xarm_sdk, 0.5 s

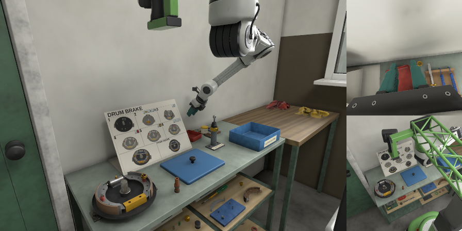R 813 -283 952, 62 4 -79, 6 -100 0, 30. Base. Camera -78 554 1313, 76 -59 -29, -62 -78 -3
arm.set_servo_cartesian([813.0, -283.1, 951.9, -179.7, -38.2, 3.2])
arm.set_gripper_position(272)
base.move(0.0, 0.0, 0.0)

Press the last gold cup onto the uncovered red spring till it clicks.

arm.set_servo_cartesian([830.8, -336.1, 858.5, -180.0, -38.8, 0.7])
